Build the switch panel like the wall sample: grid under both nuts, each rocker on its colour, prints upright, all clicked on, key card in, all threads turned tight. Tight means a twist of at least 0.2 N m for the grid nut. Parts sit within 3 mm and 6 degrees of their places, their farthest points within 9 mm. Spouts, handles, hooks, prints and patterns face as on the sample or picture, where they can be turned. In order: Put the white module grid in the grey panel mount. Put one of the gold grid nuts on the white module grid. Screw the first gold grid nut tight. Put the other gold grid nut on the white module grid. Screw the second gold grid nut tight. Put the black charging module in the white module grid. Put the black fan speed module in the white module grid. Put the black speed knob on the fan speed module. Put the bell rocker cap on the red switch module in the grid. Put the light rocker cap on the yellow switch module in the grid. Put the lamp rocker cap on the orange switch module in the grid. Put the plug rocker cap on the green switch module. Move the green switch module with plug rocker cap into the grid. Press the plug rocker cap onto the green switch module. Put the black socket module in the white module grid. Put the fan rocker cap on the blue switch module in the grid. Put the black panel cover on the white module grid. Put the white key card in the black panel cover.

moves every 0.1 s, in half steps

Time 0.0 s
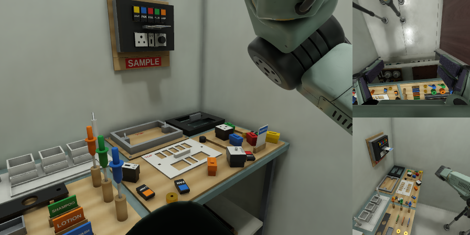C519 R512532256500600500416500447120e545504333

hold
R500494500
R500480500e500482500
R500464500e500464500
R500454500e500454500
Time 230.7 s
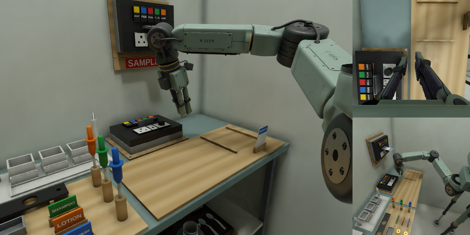C519 R512555426525594522564501423019e583503389

R625500464e622504463
R622502463
R623502465497500499500
R625500464
R625500464497500499500
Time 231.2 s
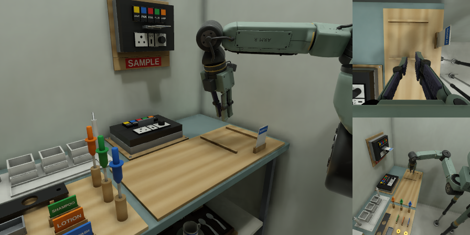C519 R544555416525595521564500423019e615504375

R620502464
R607502469497500499500
R587500474e563488421
R555504484e536478442
R525508492
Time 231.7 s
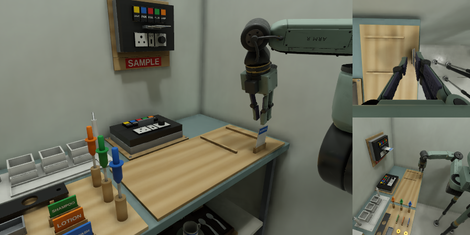C519 R570555408524595520564500423019e635504355

R506508499
R501504502
hold
hold
hold
R500508500
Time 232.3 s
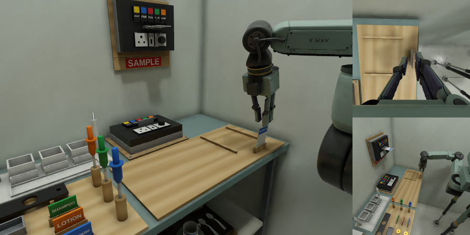C519 R570557408525595520564499423019e635504354

R500518500
R500534500501502502500
R500546500
R501554502
R498550501
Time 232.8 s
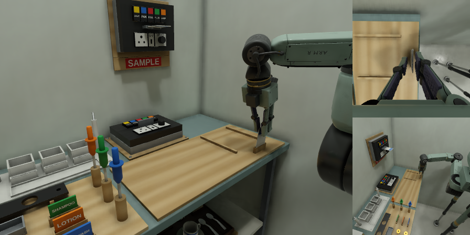C519 R570566408524595520564500423019e636508355

R500538500
R500526500
R500512500
R500504500
hold
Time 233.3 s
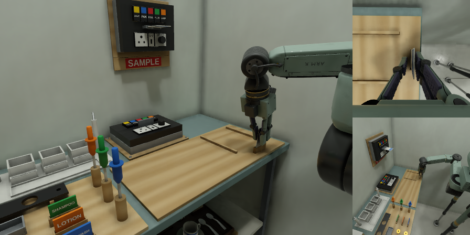C519 R570572408524595520564500423019e636511356

R500500500500500500481
hold
hold
hold
hold
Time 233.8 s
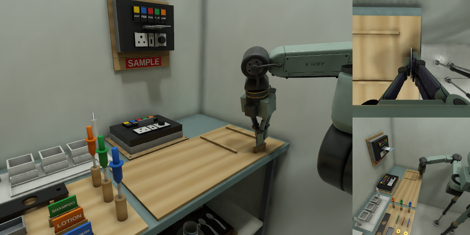C519 R570572408524595520564500423001e636511356

hold
hold
hold
hold
hold
R500484500
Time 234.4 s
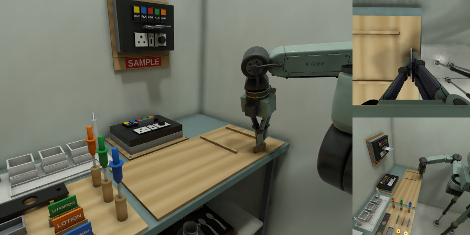C519 R570572408524595520564500423000e636511356

R500466500
R498442501
R488424503
R461420509
R432434519
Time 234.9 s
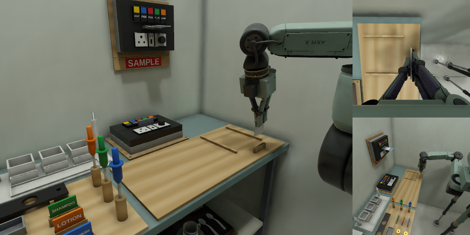C519 R567556409524595520564500423000e633503357

R405462528
R387484532
R380498533e400492579
R382502532
R380502533
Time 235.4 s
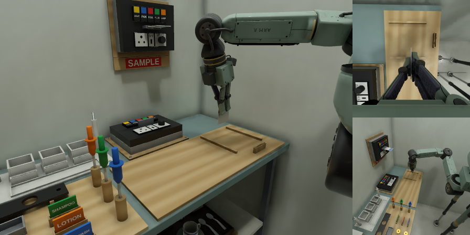C519 R538551417525595519563499423000e608497376

R380502533
R379502534501498502500
R379502534
R380502533
R383500534
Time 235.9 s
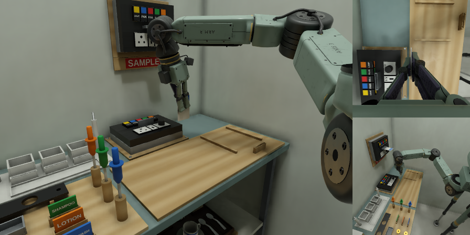C519 R505551426525595519564499423000e576498388

R381500535
R381502535
R399504529502498499500
R419504524
R449508516
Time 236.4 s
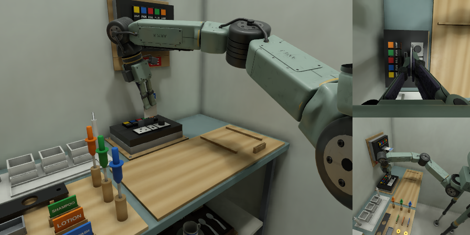C519 R477551434525595518564498423000e544503388

R477512509
R496508505
hold
R501500502
hold
hold
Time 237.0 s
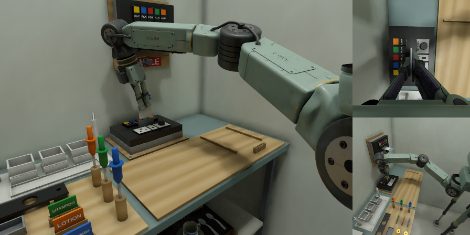C519 R474552435525595519564499423000e541504387

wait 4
R500504500501502502500
R500508500501504502500
R500510500
R500510500
R500508500
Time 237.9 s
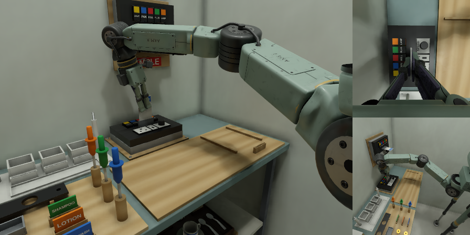C519 R474554435524595519563500422000e541505388

R500506500
hold
R500504500
hold
hold
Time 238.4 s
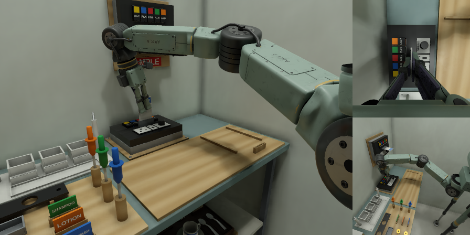C519 R474555435524595520563500422000e542505388

R500504500
R500508500
R501516502
R501520502
R501524502
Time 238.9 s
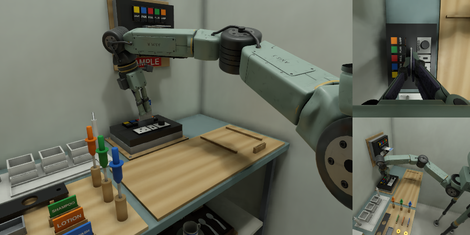C519 R474558435524595520563500422000e542506388

R500524500
R500520500
R501514502
hold
hold
R498502501
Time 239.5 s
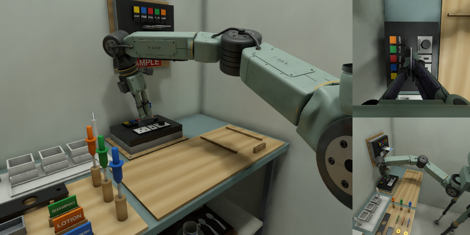C519 R474560435524595520563500422000e542508389

hold
hold
R500502500
R500500500
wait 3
R500500500500500500510
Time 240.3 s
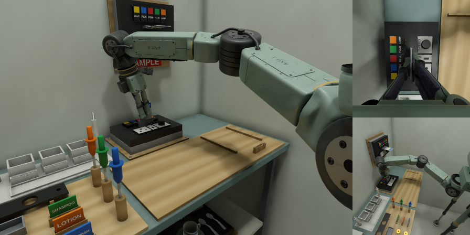C519 R474560435525595519563500422000e542508389

R500500500500500500506
hold
hold
hold
hold
R500490500501500502500
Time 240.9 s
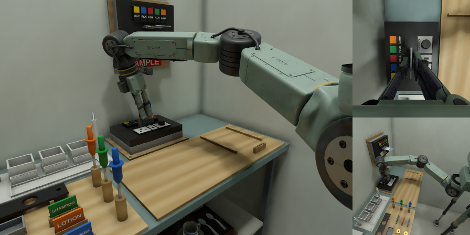C519 R474560435524595519563500422012e542508389

R502474499505500504500
R503444498510500508500
R505422497512500512500
R513428483510500508500
R526452466504500502540
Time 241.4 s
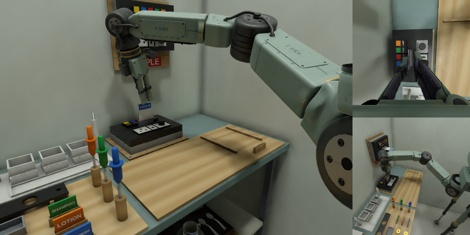C519 R476544433518595527563510423012e549499387

R547476442496500498540
R566492422491500493540
R578498408488502491540
R579500405488502491500
R569502416491500493500
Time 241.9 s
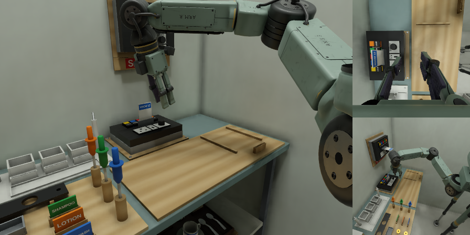C519 R494542411523595521563502422050e567492385

R560502428
R536500455
R517500481
hold
hold
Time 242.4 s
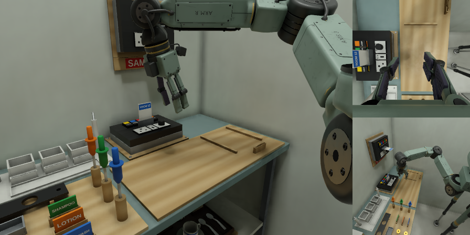C519 R501542403524595520563501422060e576490383

hold
hold
hold
hold
hold
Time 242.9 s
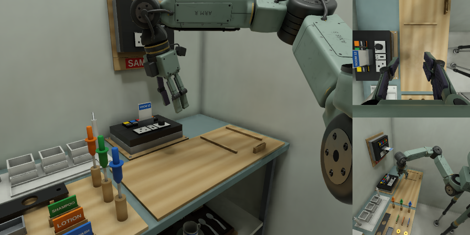C519 R501542403524595520563500422060e576490383

hold
hold
hold
hold
hold
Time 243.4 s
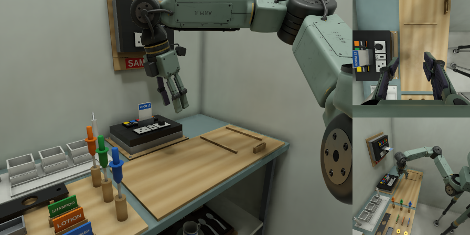C519 R501542403524595520563500422060e576490383

done
